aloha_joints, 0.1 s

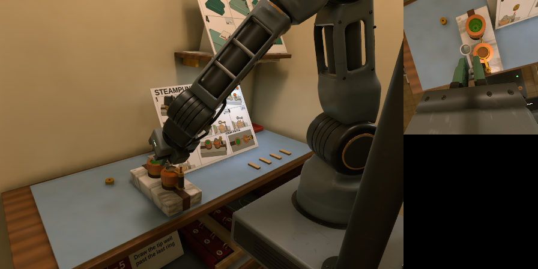R joints -57 9 132 113 -39 119, 359 256 1012, 65 -8 -76, -13 -99 0, 14. Torso joints 528. Base. Camera -129 553 1291, 71 -60 -36, -64 -77 3
[-0.991, 0.159, 2.310, 1.974, -0.689, 2.071, 0.15, 0.528, 0.000, 0.000, 0.000]

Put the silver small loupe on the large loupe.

[-0.992, 0.168, 2.311, 1.962, -0.685, 2.088, 0.09, 0.528, 0.000, 0.000, 0.000]
